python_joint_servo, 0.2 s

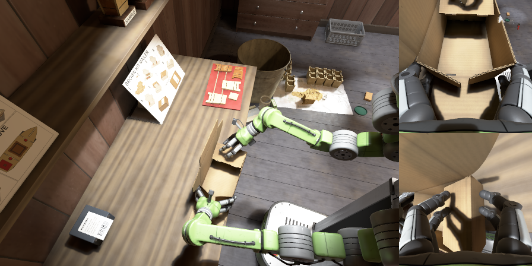R joints 0 -37 81 61 50 -81 121, 570 -90 73, 57 42 -71, 1 -86 -51, 53, tips 18 -35 146, 18 34 146, -18 35 146, -18 -39 147. L joints 14 3 62 27 97 -128 38, 548 119 44, 0 -79 -62, -100 0 0, 126, tips 18 83 141, 18 -84 141, -18 -77 144, -18 78 144. Torso joints 680. Base. Camera 459 444 996, 23 -51 -83, -93 -37 -3
right.servo_j([-0.004, -0.645, 1.413, 1.068, 0.870, -1.416, 2.115])
right.gripper.move(0.053)
right.move_thumb(0.018, -0.035, 0.146)
right.move_index(0.018, 0.034, 0.146)
right.move_middle(-0.018, 0.035, 0.146)
right.move_ring(-0.018, -0.039, 0.147)
left.servo_j([0.250, 0.049, 1.078, 0.467, 1.689, -2.229, 0.656])
left.gripper.move(0.126)
left.move_thumb(0.018, 0.083, 0.141)
left.move_index(0.018, -0.084, 0.141)
left.move_middle(-0.018, -0.077, 0.144)
left.move_ring(-0.018, 0.078, 0.144)
torso.move(0.680)
base.move(0.000, 0.000, 0.000)

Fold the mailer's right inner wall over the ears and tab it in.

right.servo_j([-0.084, -0.651, 1.389, 1.094, 0.688, -1.337, 2.140])
right.gripper.move(0.054)
right.move_index(0.018, 0.033, 0.146)
right.move_ring(-0.018, -0.038, 0.147)
left.servo_j([0.249, 0.050, 1.076, 0.468, 1.687, -2.227, 0.654])
left.move_thumb(0.018, 0.081, 0.142)
left.move_index(0.018, -0.081, 0.142)
left.move_middle(-0.018, -0.079, 0.144)
left.move_ring(-0.018, 0.079, 0.144)
